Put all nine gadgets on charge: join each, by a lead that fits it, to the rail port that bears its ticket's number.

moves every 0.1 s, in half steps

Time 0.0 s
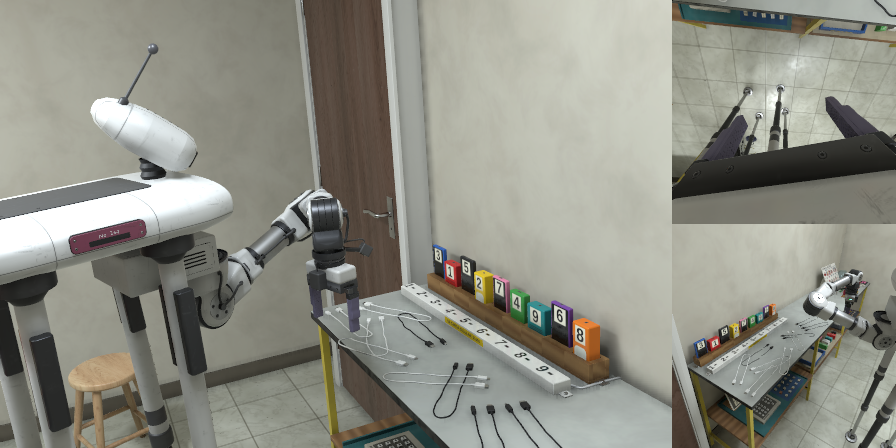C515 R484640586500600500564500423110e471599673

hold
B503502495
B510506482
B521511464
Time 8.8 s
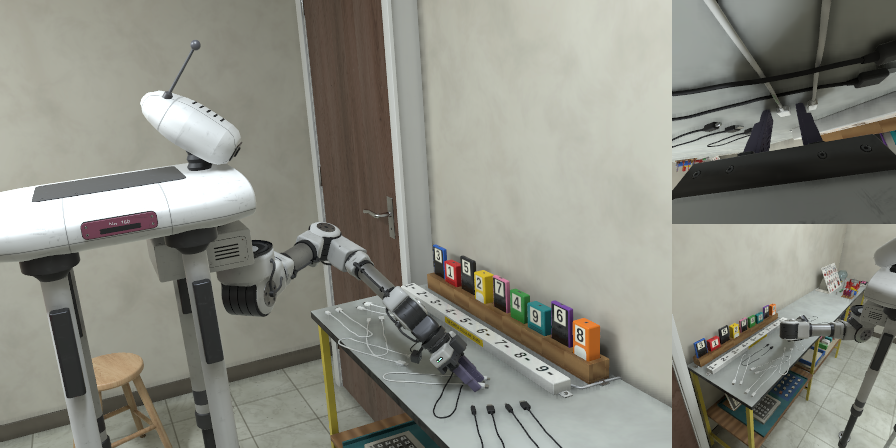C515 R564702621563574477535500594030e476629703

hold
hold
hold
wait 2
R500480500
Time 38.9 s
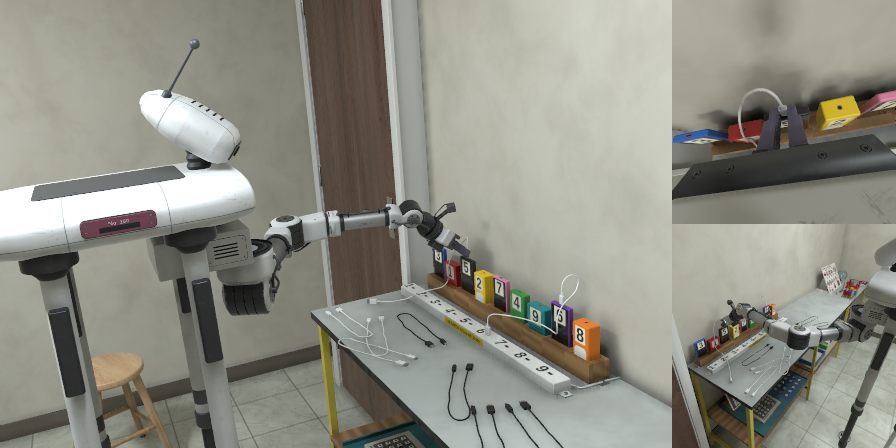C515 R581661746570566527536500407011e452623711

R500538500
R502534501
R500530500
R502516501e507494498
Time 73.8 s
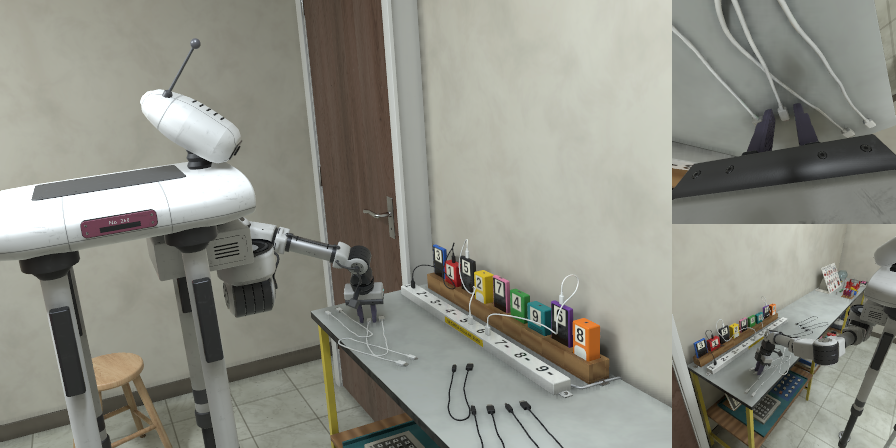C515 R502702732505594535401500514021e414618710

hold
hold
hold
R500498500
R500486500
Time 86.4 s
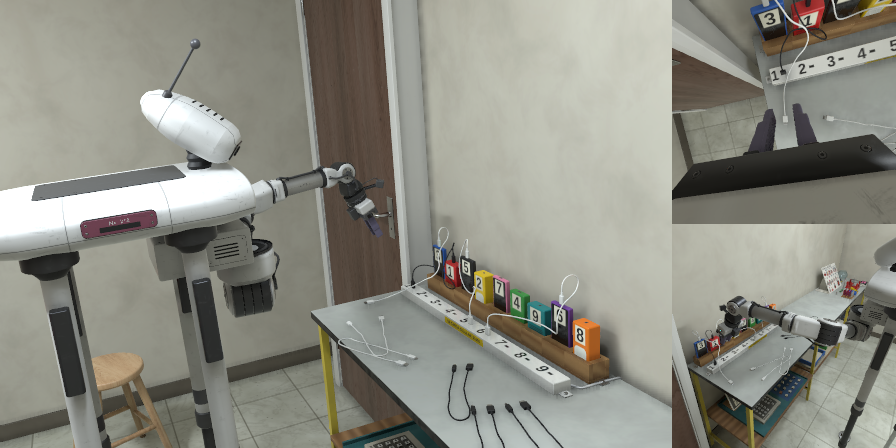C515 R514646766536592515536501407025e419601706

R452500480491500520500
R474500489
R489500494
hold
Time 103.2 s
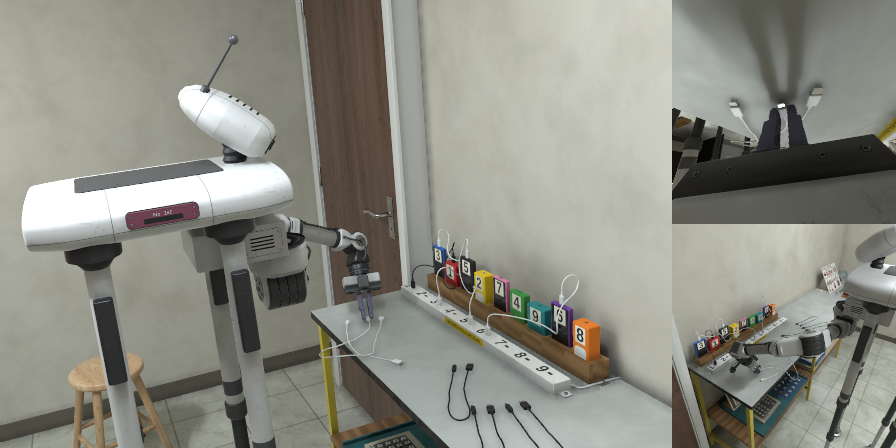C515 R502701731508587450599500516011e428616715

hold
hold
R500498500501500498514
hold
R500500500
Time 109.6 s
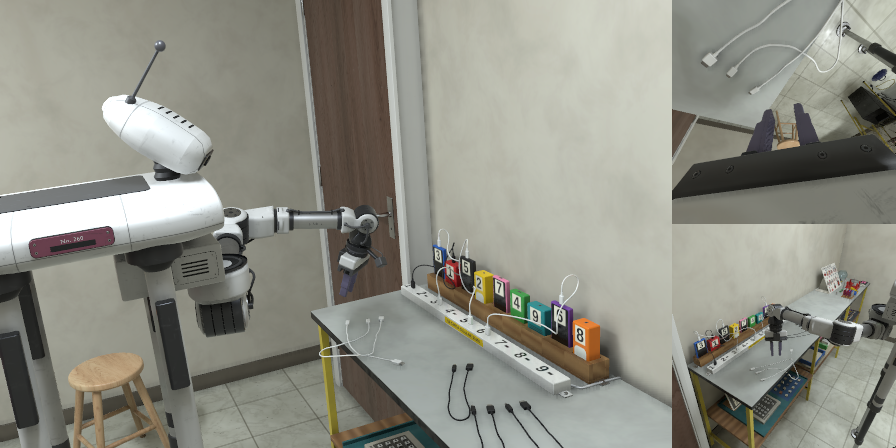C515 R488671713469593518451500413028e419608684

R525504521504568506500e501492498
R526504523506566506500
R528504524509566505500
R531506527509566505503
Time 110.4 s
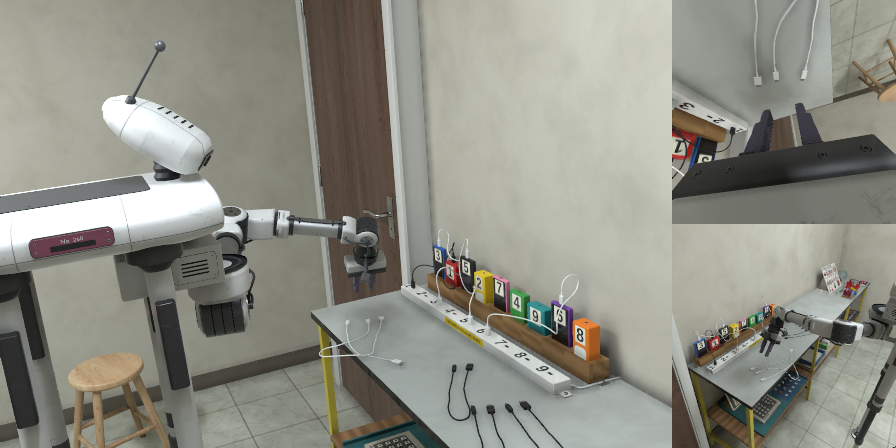C515 R502674725492585552401500486032e419608684

R561554551532546500500
R550580541525536500500
R526592523515520499500e518548510
R510584509507508498500
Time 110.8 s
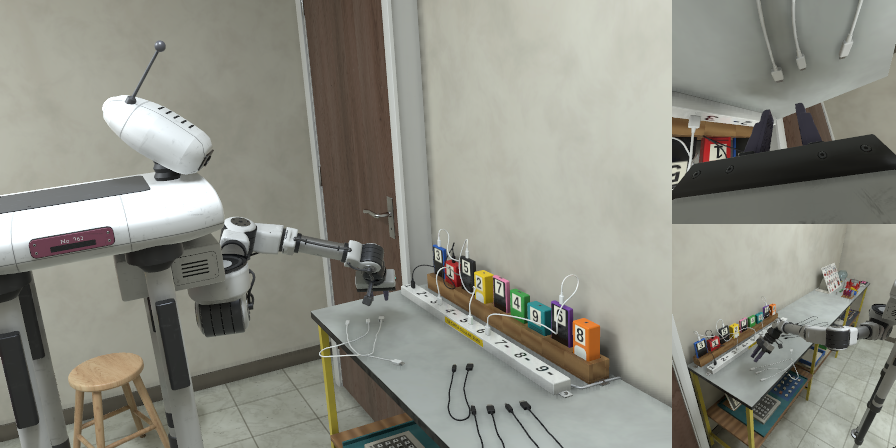C515 R512687733507575566401499512032e422616686

R500560500
R499540497
R500518500
hold
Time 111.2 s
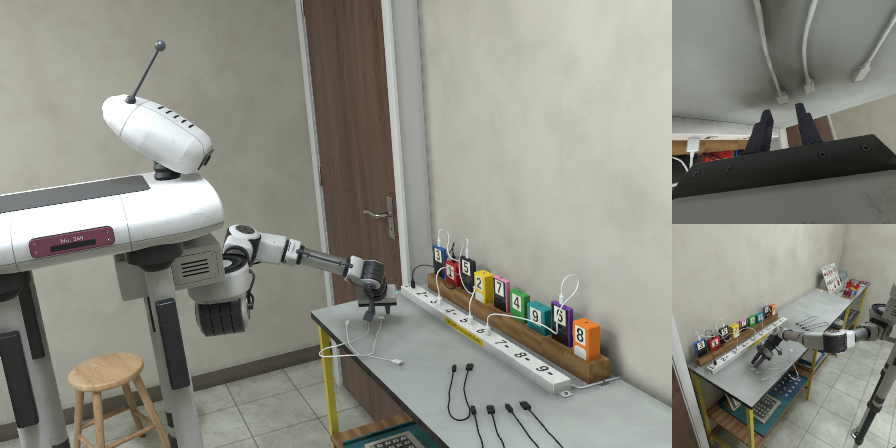C515 R512697733508574566401500513032e424621687

hold
hold
R499510502500498500500
R497520503
R497528503
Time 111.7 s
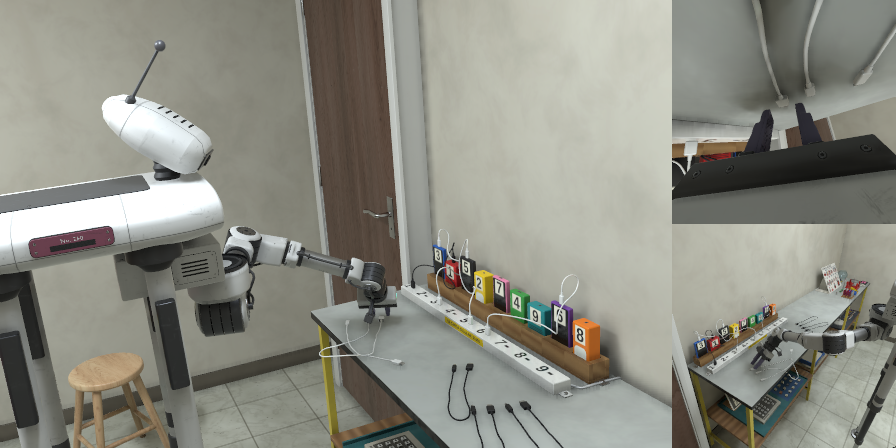C515 R512698734508574567401500512032e424622687

R499528502500498500468
R500518500
hold
hold
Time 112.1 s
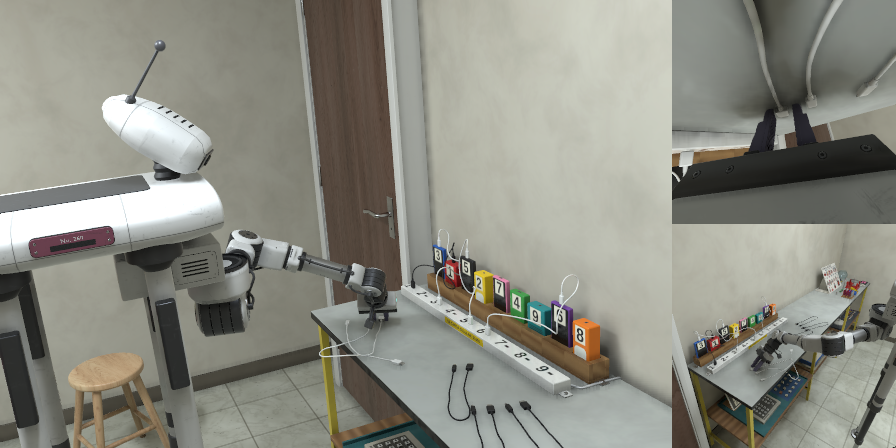C515 R511702734507574567401500511017e424625687

R503502499
hold
R503500499
R500484500
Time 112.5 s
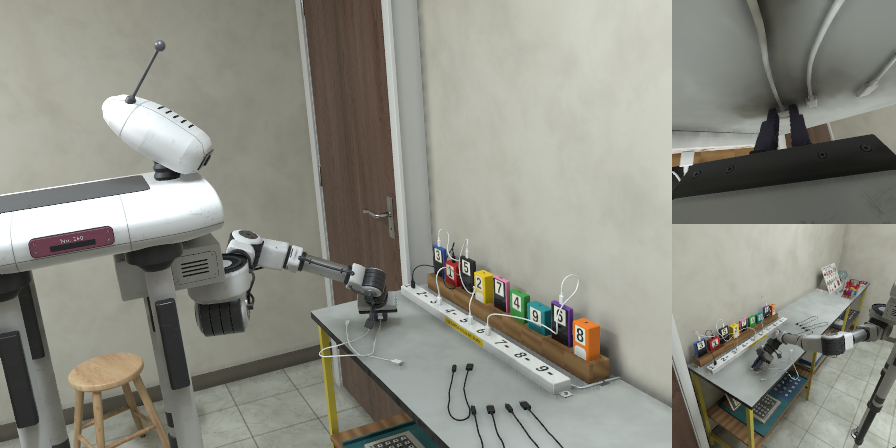C515 R512702734507574567401500511016e425625687

R502462501
R504426499496494501500
R514406496487484500500e517448493
R528416490475468500500
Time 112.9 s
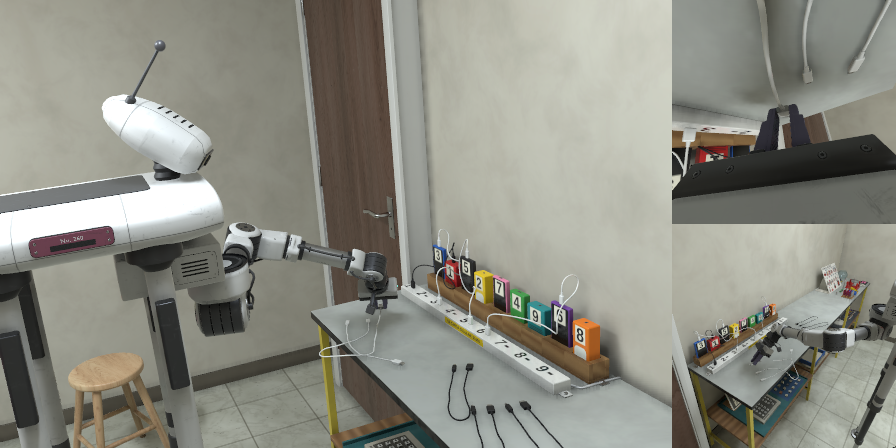C515 R513689734504576564400500506016e425618686

R541444484465454499500
R547470479457448497500
R547482477458446493500
R547486479460444487500
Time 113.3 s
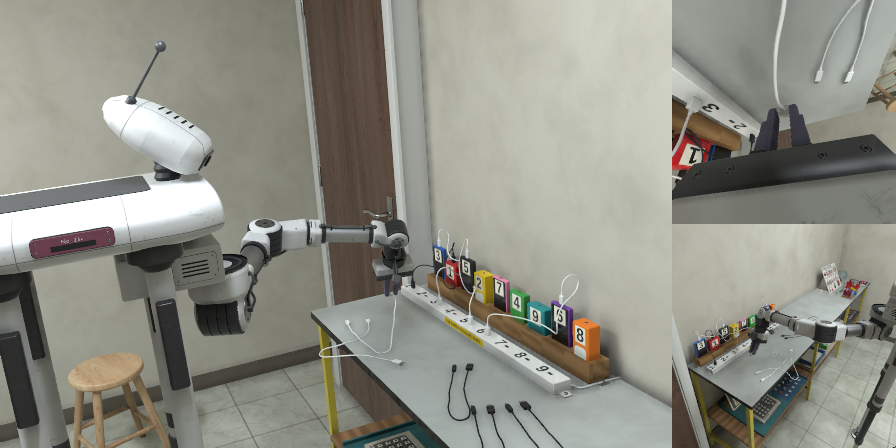C515 R521681730489591540404500472016e442618685

R547488479461444483500e575518484
R546492481463446479500
R548494482466446476500
R548496482469446473500
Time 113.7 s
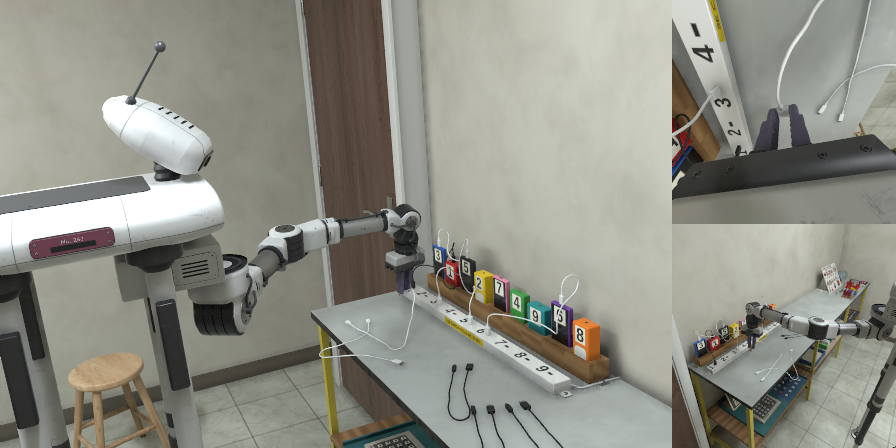C515 R531679726492599510422500438016e455623682

R550496483470446469500
R550496483473446466500
R550496483476444465500e480520508
R550498483480444464500e462524515
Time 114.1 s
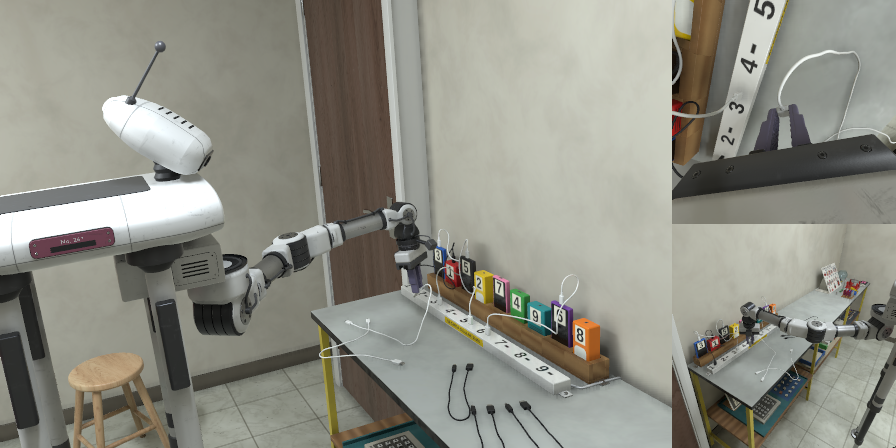C515 R541678722514599492451501413016e456628682

R550498483483446461500e448526519
R549500484488446458500
R549502484491446457500
R549500484495444456500
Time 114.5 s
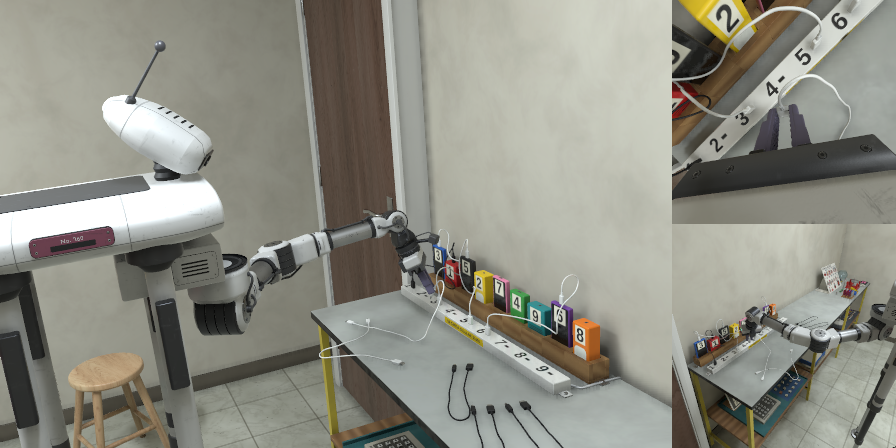C515 R552678719544590495487501401016e444634685

R549504484499444458500
R547510486503446459500
R545516485507450460500
R533532488505462470500e482530498
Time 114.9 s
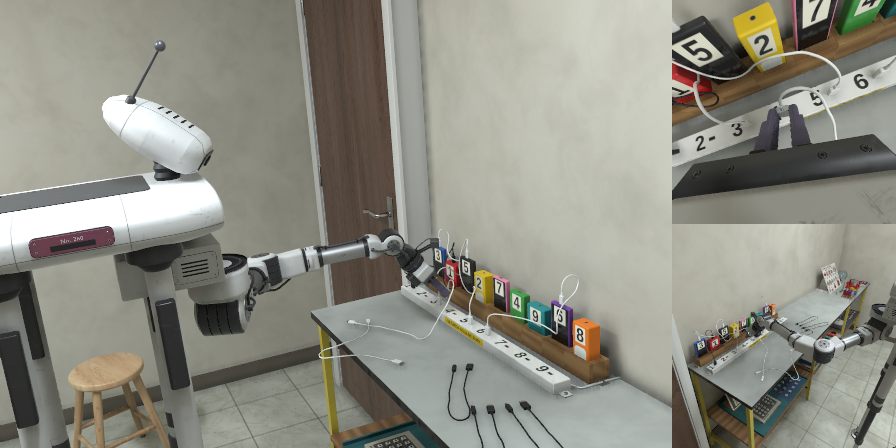C515 R561680716565573518525501403016e435642686

R523544488504476480500e495532496
R511544497503488490500e499528496
R503536499
R499518502
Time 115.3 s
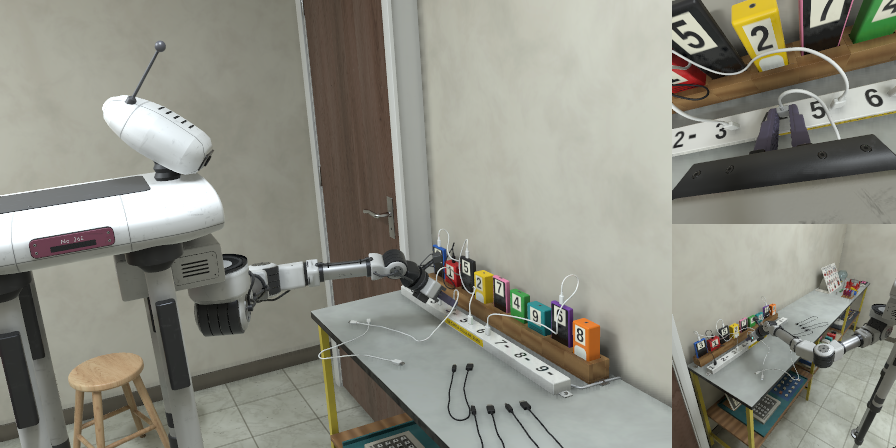C515 R564688715570566527535500406016e435647685

hold
hold
R500500500
hold
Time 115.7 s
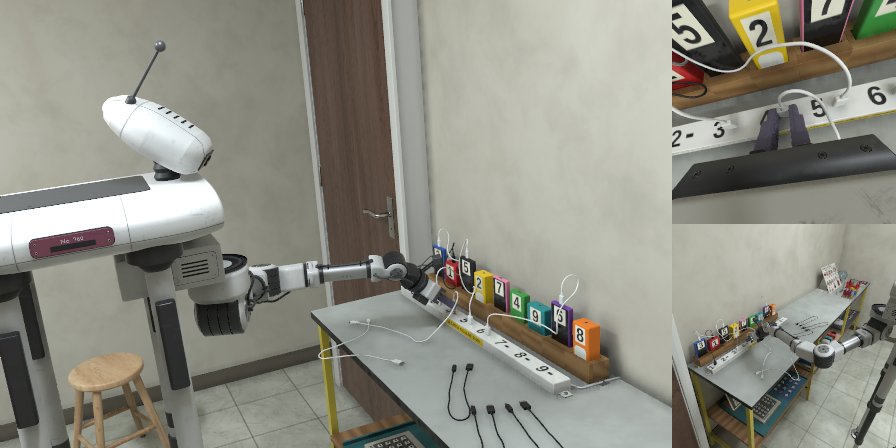C515 R564688715570567527535500406016e435648685

hold
hold
R499500502
hold
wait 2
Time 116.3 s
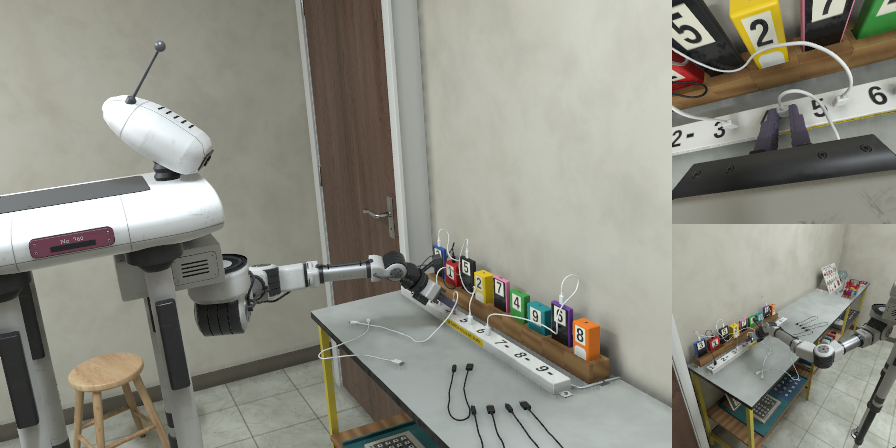C515 R564688715570567527535500407016e435648685

R503500505
R503500509500498500500
R501502509
R501506504
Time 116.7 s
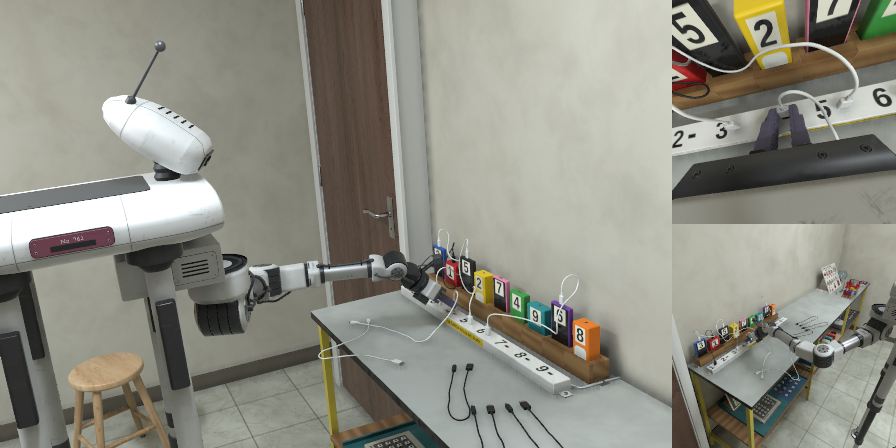C515 R564689717569567527536500407016e435648685

R500508500
R500508500
R500510500
R500514500
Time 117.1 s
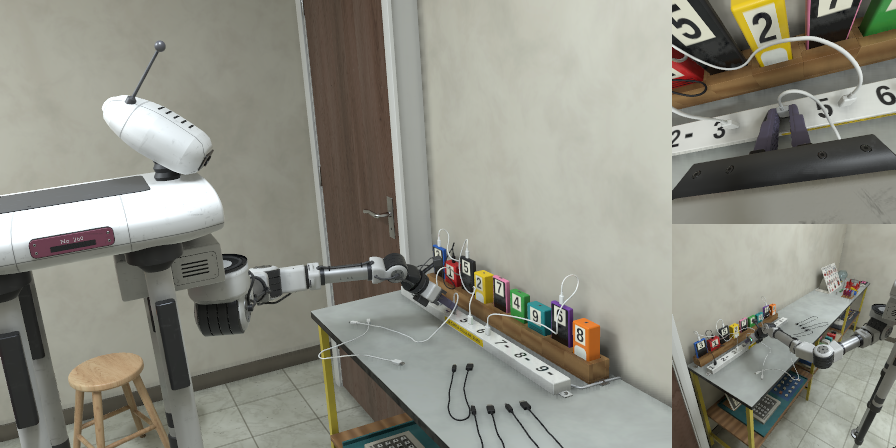C515 R564690717569567527536500407016e435649685

R500518500
R500526500
R500532500
R500538500
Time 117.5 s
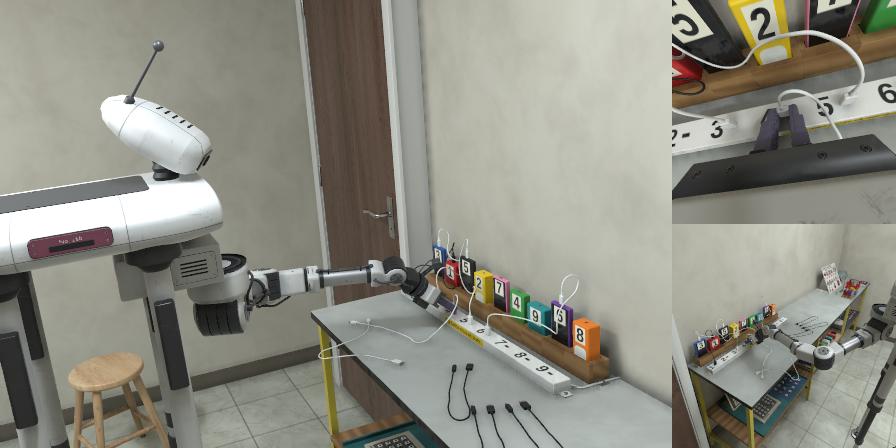C515 R564691717571565528536501407016e435651684

R500538500
R500528500
R500514500
R500500500e505480504
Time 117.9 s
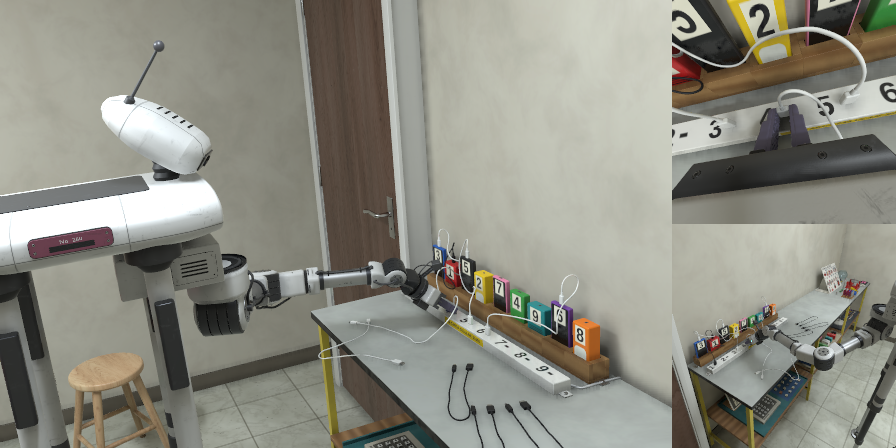C515 R564692717571565528536500407016e435652684

R500498500e505480504
Re504490501
hold
hold
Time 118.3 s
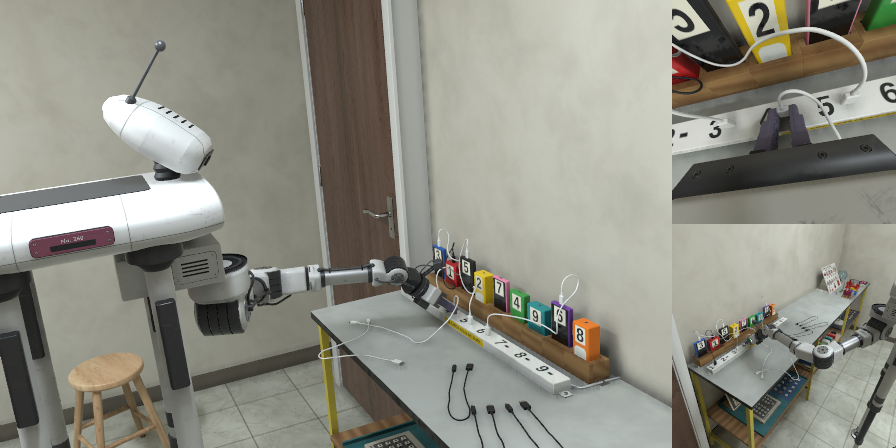C515 R565692717569567527536500407016e436649684

hold
hold
R500498500500500500514
hold
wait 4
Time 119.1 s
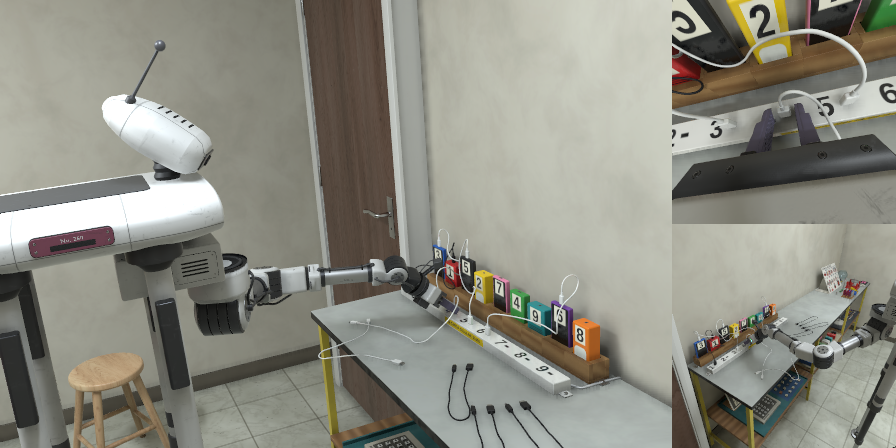C515 R565692717569567527536500407030e436649685

R498498499
R487488494
R472474489
R449452483497502501500
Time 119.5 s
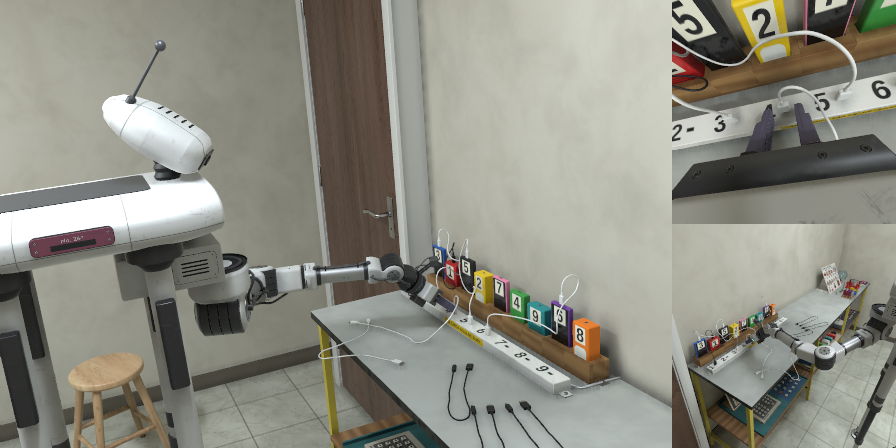C515 R561689715569567527536500407030e433649685

R426436480496504507500e429456511
R406438491493514523500e437432511
R398454503489526541500
R403472513487534553500
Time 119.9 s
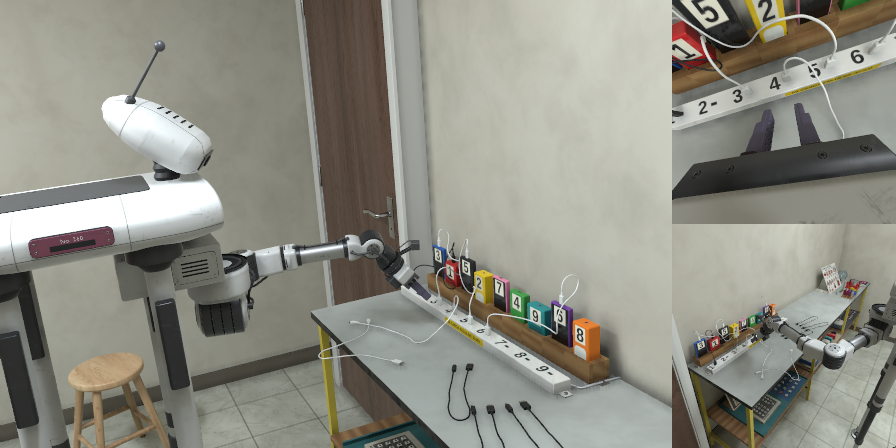C515 R542678714558580516525501403030e421637687

R413482516488538557500
R420490518492538558500
R424494521494538559500
R425496524498536558500e556448495
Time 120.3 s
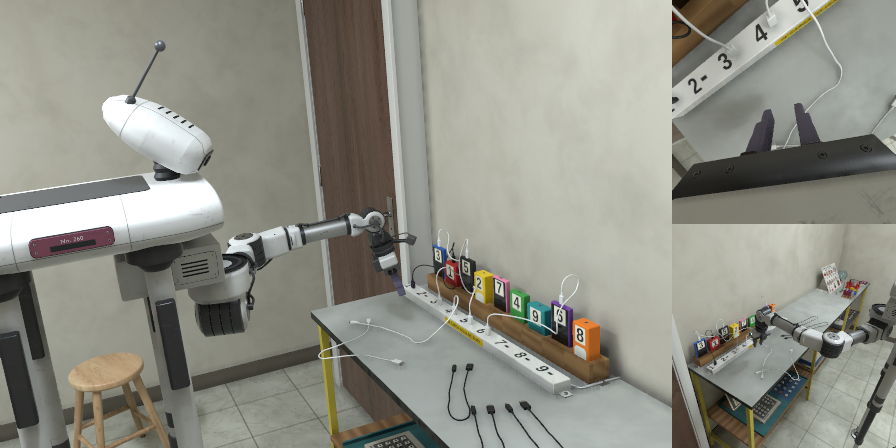C515 R526676718524597500499501400030e426627687

R427498525502536559500e557452491
R429500525508536559500e558456489
R429504525511536558500e552466489
R429504530515536557500e542470488
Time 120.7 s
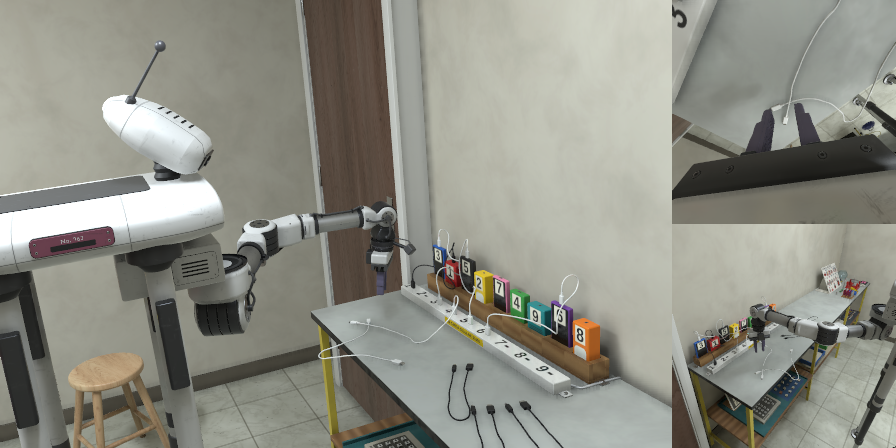C515 R511676723485599504475500403030e437618685

R429506530518536556500e533474490
R429512530522536555500
R430520528525536552500
R437540526526534548500
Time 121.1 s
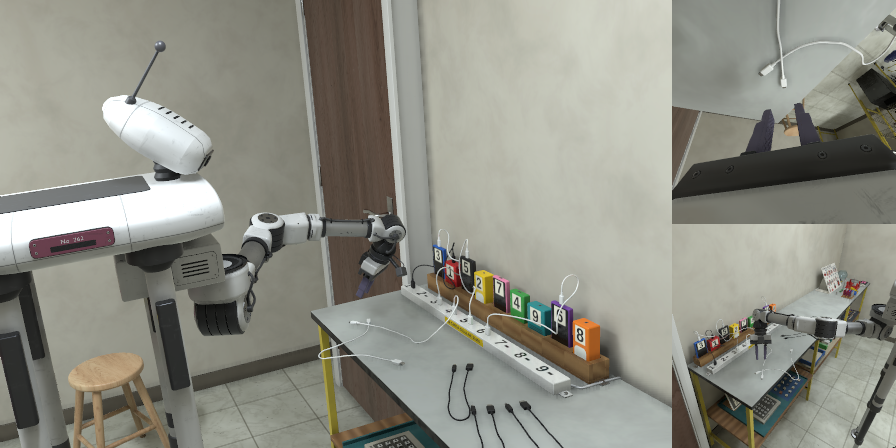C515 R497679729454585527451501413030e441614684

R446560523523530539500
R468574515515518524500
R486574506e510530503
R498558499
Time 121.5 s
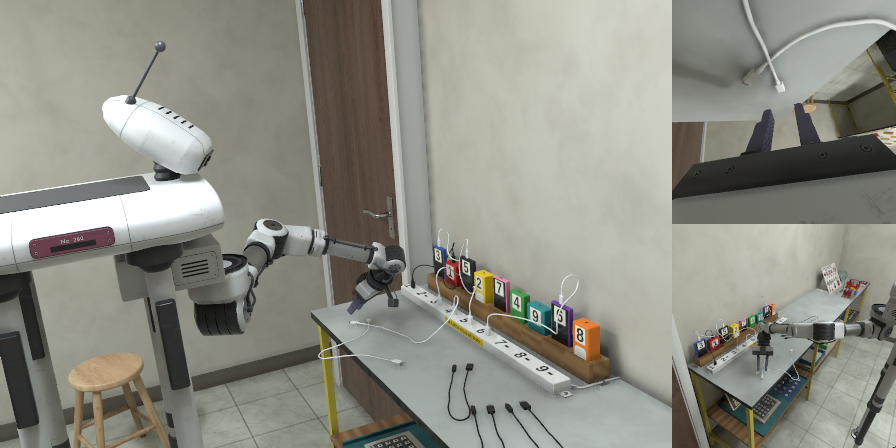C515 R491693731446574539442500419030e442618685

R500538500500500500500
R500516500
R500506500
hold
hold
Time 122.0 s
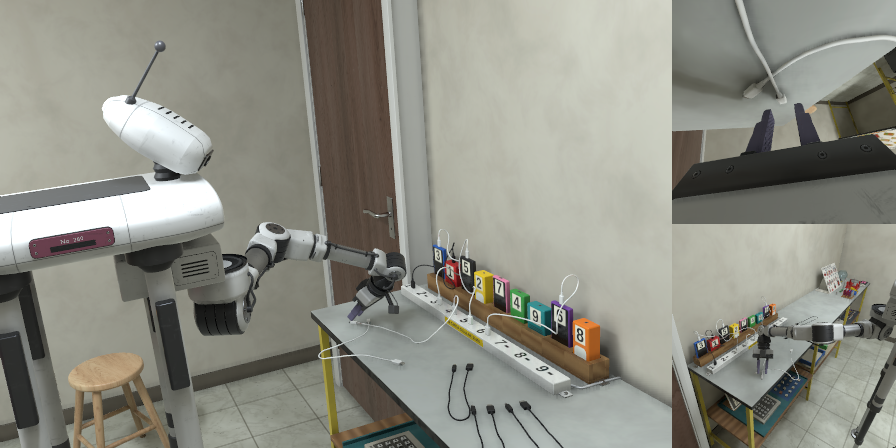C515 R491697731446574539442500419030e443621685

R498508499
R498518499
R497526501
R499526502500500500470
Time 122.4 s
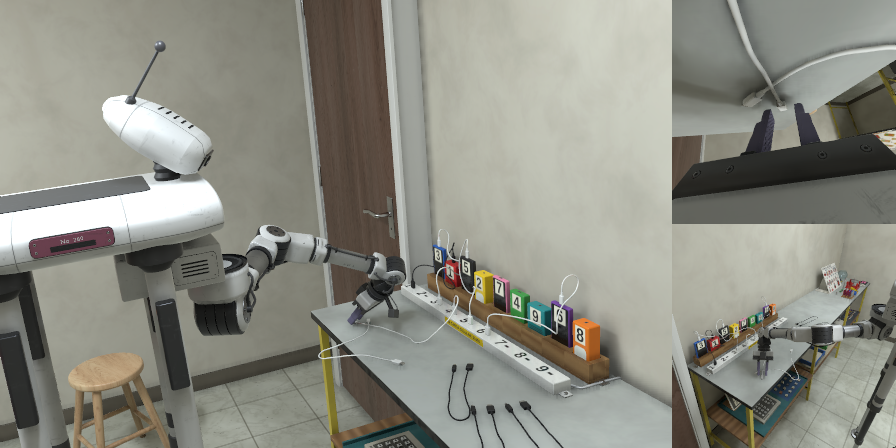C515 R491700731446574539442500419030e443623685

R500518500
hold
hold
hold
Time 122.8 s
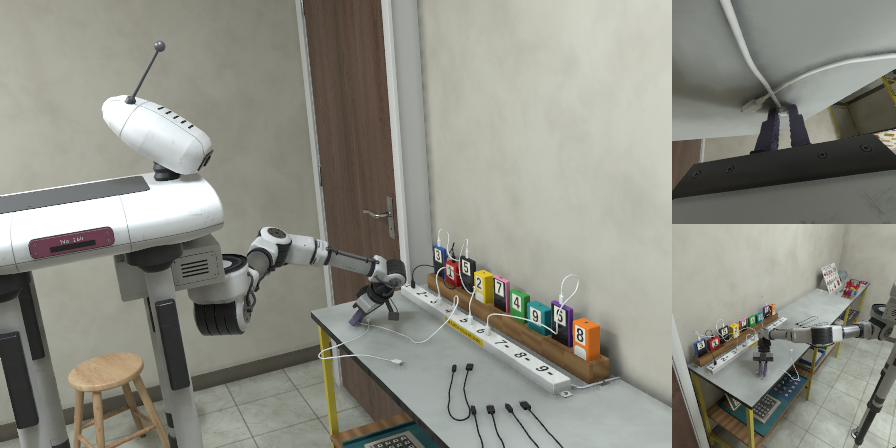C515 R491702731445574539442500419012e443624685

hold
R499498502
R499484502
R500462500
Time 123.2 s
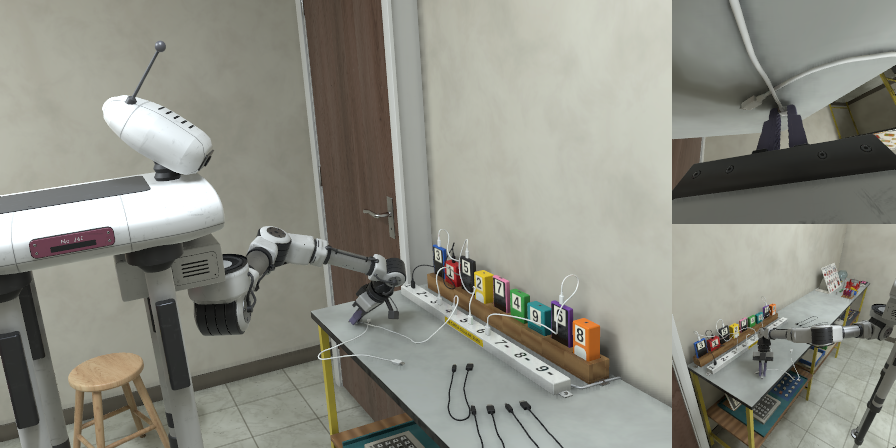C515 R491700731446574539442500419011e443624685

R500424500
R503394499e487438494
R514376494496496494500e497432491
R535380484491490489500e509440486
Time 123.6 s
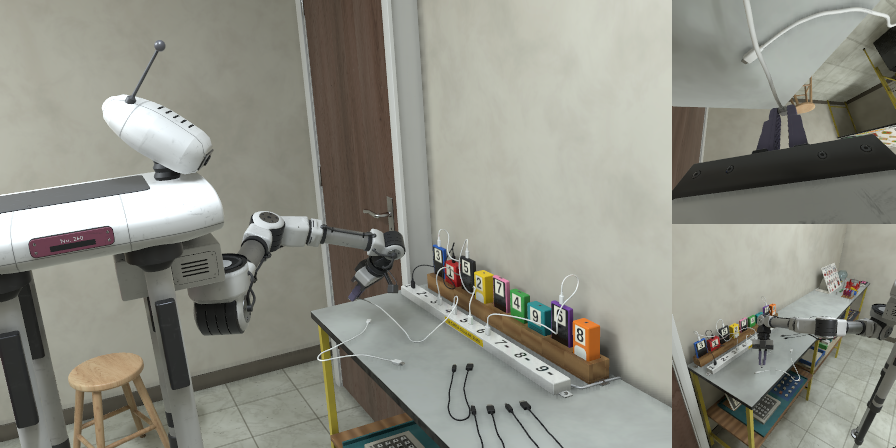C515 R493679730447576537443500418011e441613684

R567400469484482478500
R594420457481476469500
R613442448478470459500
R623456445477468455500e556504482
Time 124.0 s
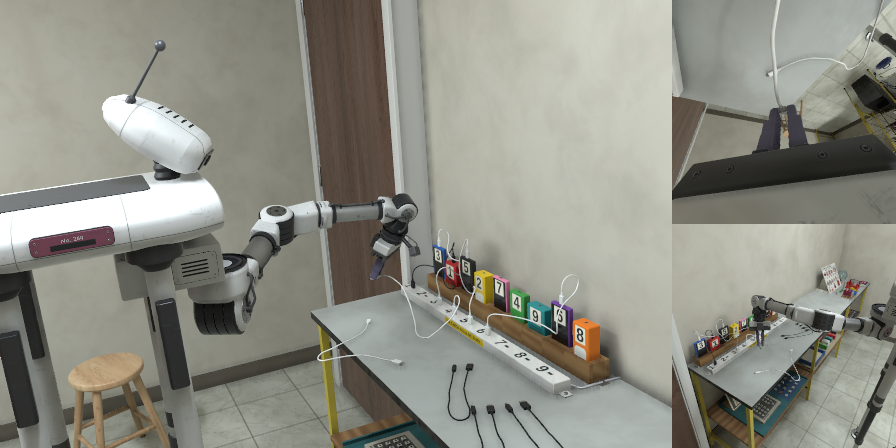C515 R512663722462591517458500409011e449609681

R629468441480466451500
R633474440483466448500
R633480440486466445500
R634484443489466444500e516514497
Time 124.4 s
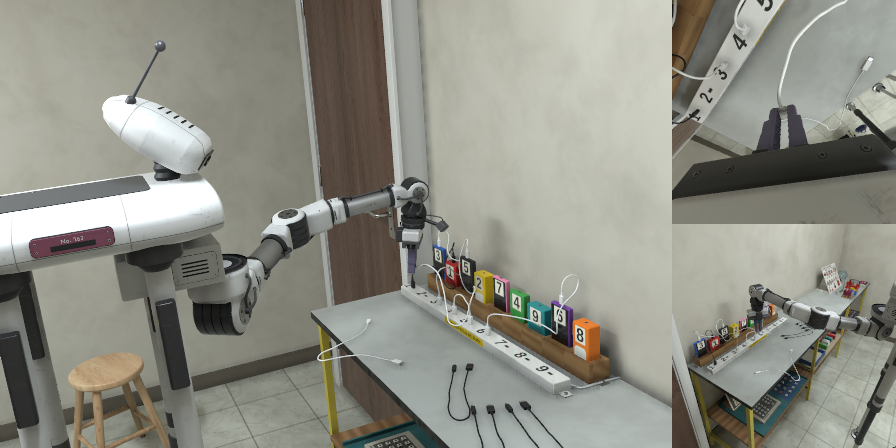C515 R539658710495600502481501402011e458611678

R635486441491466444500e509516499
R637488441495466444500e508516501
R636490443500466443500e501520503
R636492443501466444500e506518500
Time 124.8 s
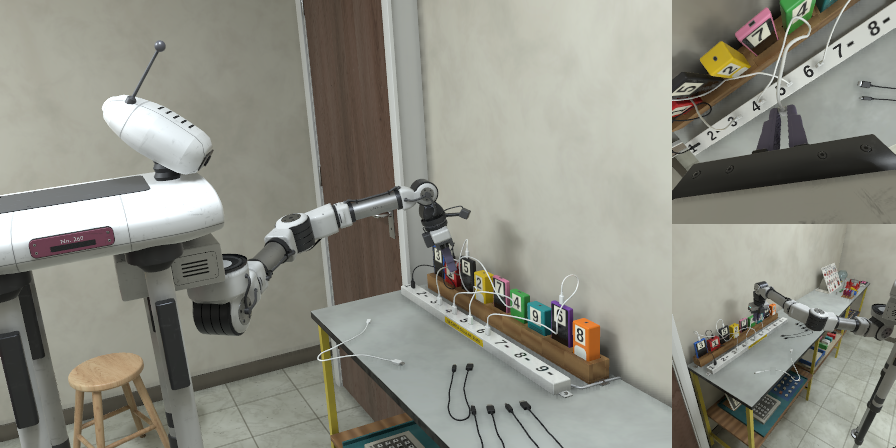C515 R566656699532595502505501400011e461614678

R634494443505466445500
R632498444509466446500
R629504447513468447500
R619512450514472452500
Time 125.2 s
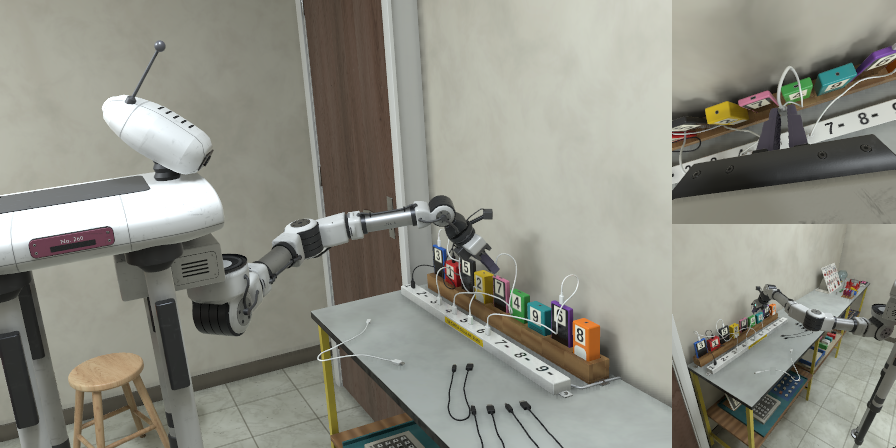C515 R593656688561577518528500404011e466618676

R591530464512480464500e540518479
R561544482507488477500
R531546495
R513536500
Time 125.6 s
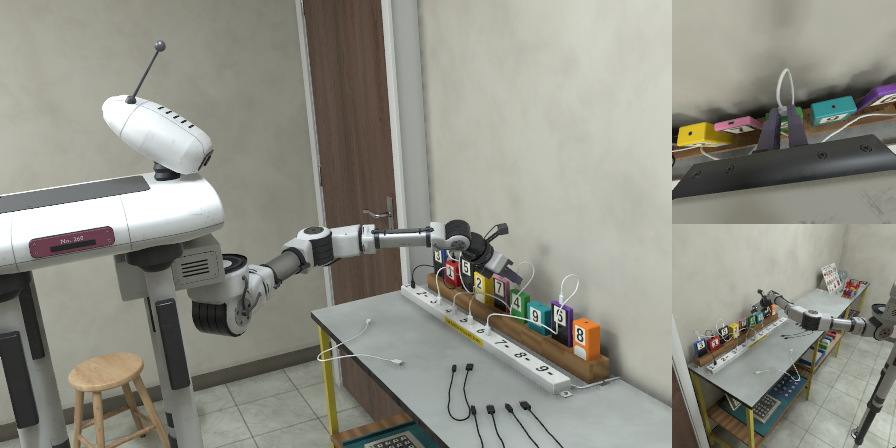C515 R604663685569567526536499407011e473623673

R504518501
hold
hold
hold
R502502507500500506500
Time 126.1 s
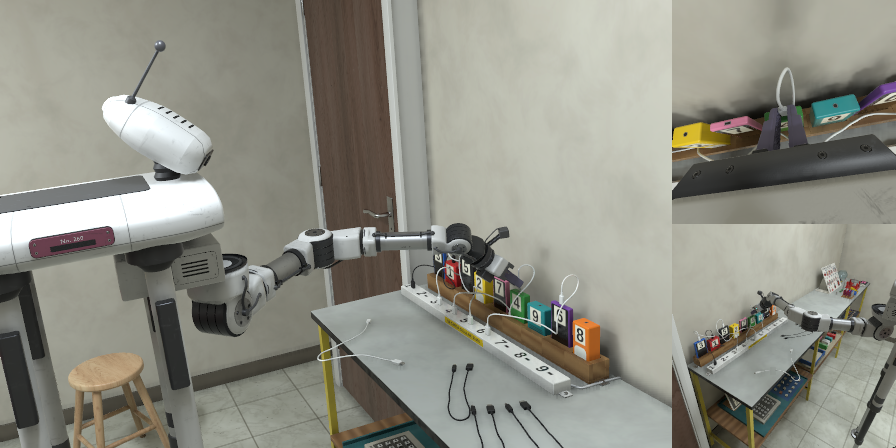C515 R604665685569567526536500407011e473624672

R503504511499500510500
R503504509499498508500
R501506504
R500506500
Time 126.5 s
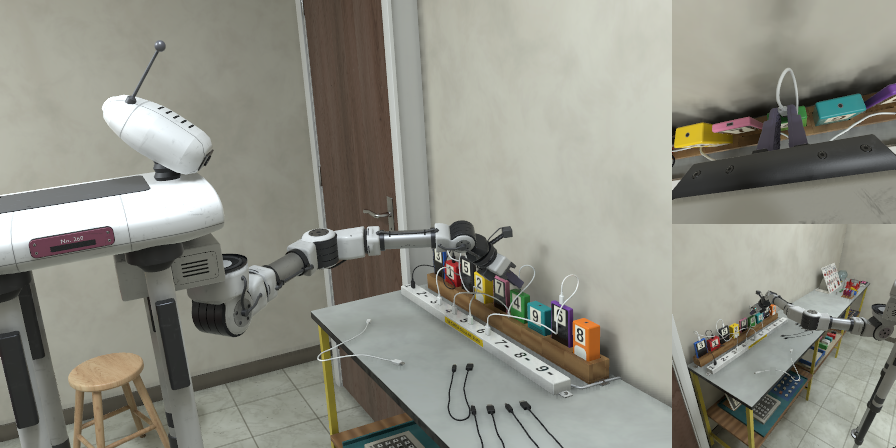C515 R605666686566570527536501407011e476624671

R500508500
R500510500
R500514500
R500520500
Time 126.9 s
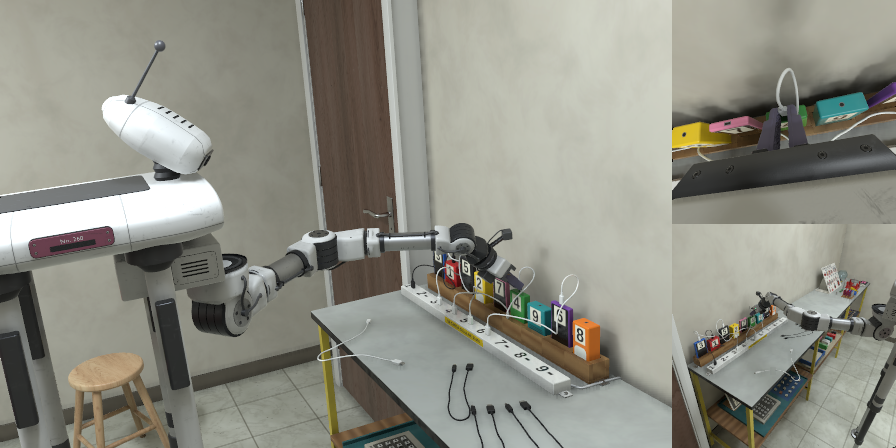C515 R605667686566570527536501407011e476625671

R500528500
R500534500
R500540500
R500540500
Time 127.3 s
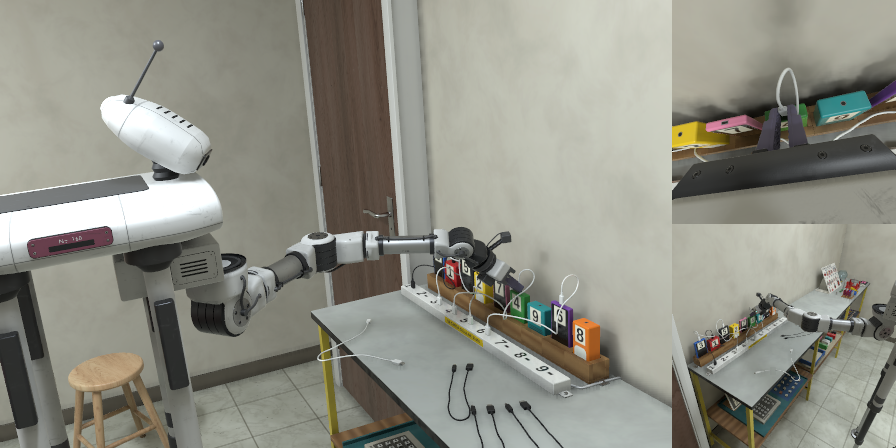C515 R605668686568569527536501407011e475626671

R500532500
R500518500e506494496
R500504500
R500500500
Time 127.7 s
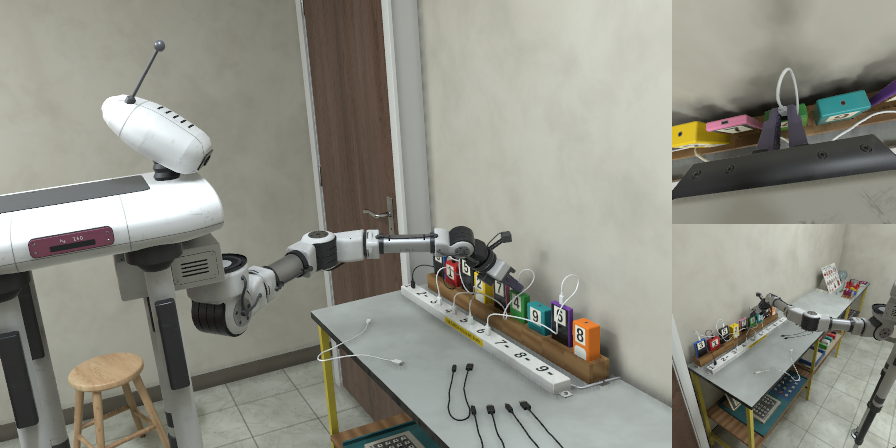C515 R605668686566570527536501407011e475625671

R500500500499500504500
hold
hold
R500500500500500500514
hold
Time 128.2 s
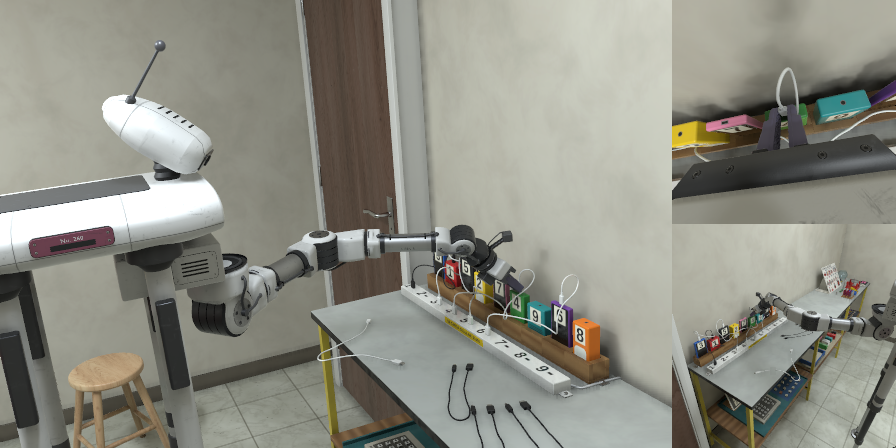C515 R604668686566571526536501407011e476625671

hold
hold
hold
hold
R498498499
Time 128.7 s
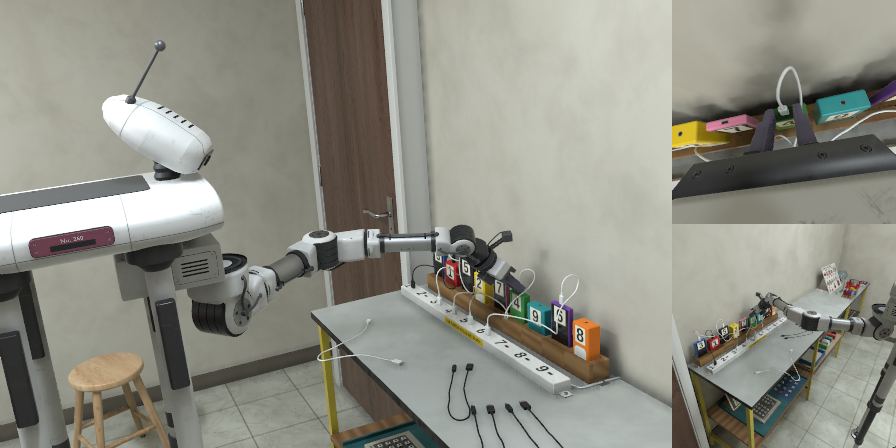C515 R604668686566571526536501407025e476625671

R489488496
R474472489498500499505
R449446481497500501500
R426430474495498509507e443444526
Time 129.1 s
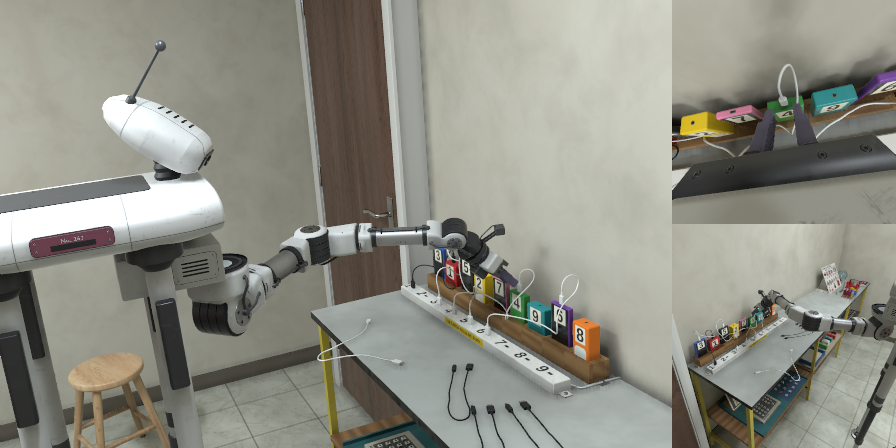C515 R597661684565571526536500407025e471622674

R409442470487494527500e456432513
R401466468478488548500
R407492470472484560500
R416506473469484563500
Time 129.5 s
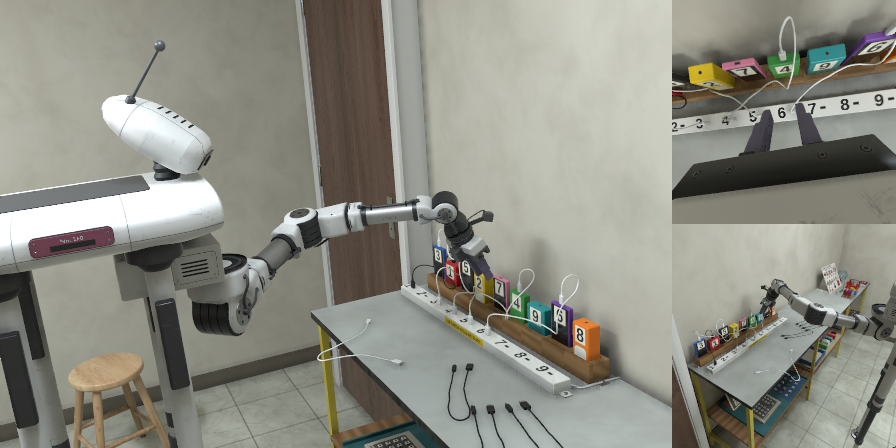C515 R578655678537591518544500410032e466611674

R423516477467484563500
R428520477466484560500e553500467
R428524477464478558500e552508469
R429524479463472555500e545520472
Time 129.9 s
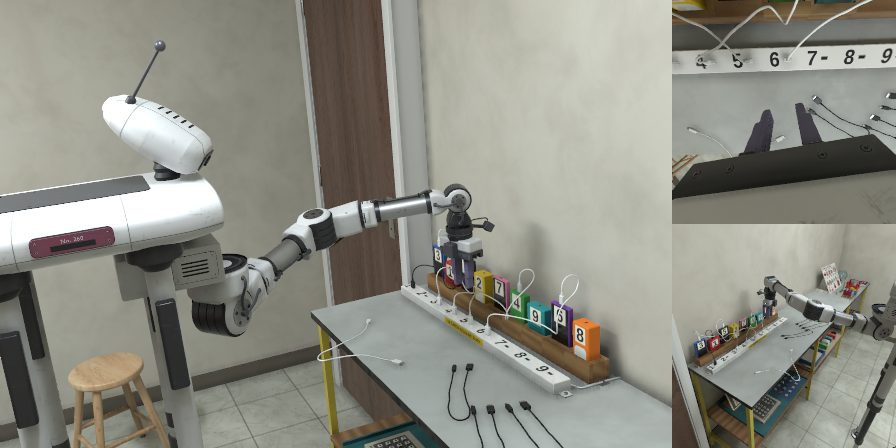C515 R564659674497600497557499418032e475610669

R427526478463464549500e527530488
R429526479463456543500e508534502
R430524482466448533500
R434522483468444527500
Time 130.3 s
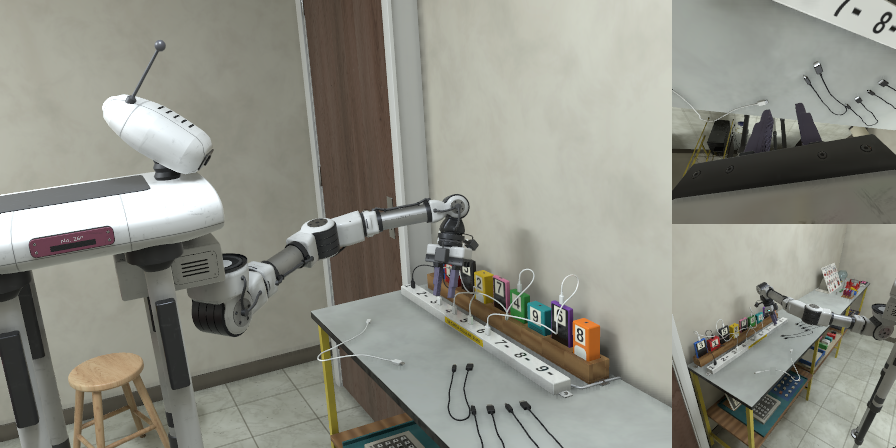C515 R550664670477592469580499440032e477617669

R439522482471440518500
R442520483475436513500e408532556
R444518486479432508500e387526558
R447516487482432505500e378526551
